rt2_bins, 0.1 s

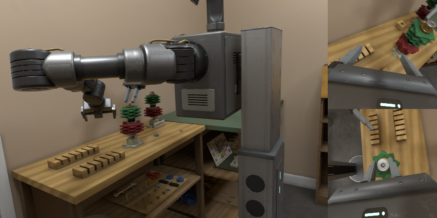R 519 -33 233, -3 57 -82, 100 6 0, 34. L 531 155 189, 55 -57 -62, -72 -69 0, 110. Base. Camera -313 910 418, 55 -82 -19, -84 -55 -6

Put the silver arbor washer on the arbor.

0 128 128 126 128 128 128 187 128 128 128 128 128 128 0 128 128 128
